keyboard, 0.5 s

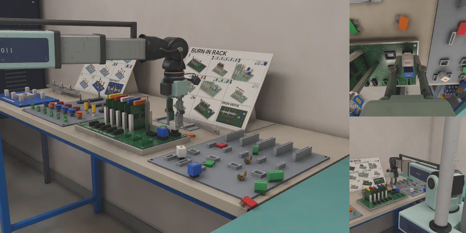R 1 325 1212, 2 100 0, 69 -1 -73, 27. Base. Camera 390, 0 25 97, 100 0 0

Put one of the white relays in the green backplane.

> f17 x26
